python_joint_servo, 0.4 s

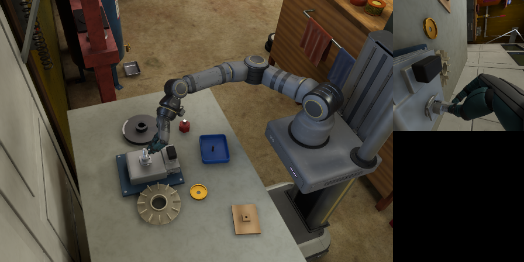R joints 67 94 96 81 -58 50 -98, 626 -79 115, 67 1 -74, 7 99 8, 0, tips 13 33 104, 13 47 105, 6 37 54. Torso joints 579. Base. Camera 758 606 1011, -26 -60 -76, -94 34 4
arm.servo_j([1.169, 1.640, 1.681, 1.410, -1.011, 0.864, -1.713])
arm.gripper.move(0.000)
arm.move_thumb(0.013, 0.033, 0.104)
arm.move_index(0.013, 0.047, 0.105)
arm.move_middle(0.006, 0.037, 0.054)
torso.move(0.579)
base.move(0.000, 0.000, 0.000)

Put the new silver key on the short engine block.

arm.servo_j([1.156, 1.642, 1.678, 1.395, -1.011, 0.862, -1.718])
arm.move_thumb(0.013, 0.040, 0.101)
arm.move_index(0.014, 0.039, 0.102)
arm.move_middle(0.006, 0.037, 0.053)
